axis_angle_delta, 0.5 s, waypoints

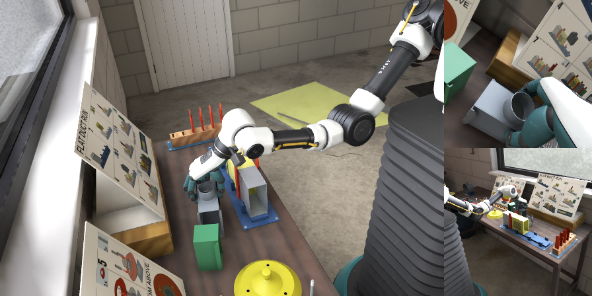R 663 -191 880, 0 0 -100, 97 -24 0, 48, tips 15 15 124, 23 78 125, 6 78 125, -10 40 59, -21 40 53. Base. Camera 809 524 1521, -23 -80 -56, -94 34 -10

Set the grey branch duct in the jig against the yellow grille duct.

position: 0.0 -1.1 10.2; rotation: 0.25 -0.06 0.97 3.1; gripper: 3.4; thumb: 0.1 1.5 -0.2; index: -0.1 -0.9 -0.1; middle: 0.0 -0.8 -0.1; ring: -0.1 0.2 -0.2; little: 0.0 0.1 -0.1
base: 0.0 0.0 0.0
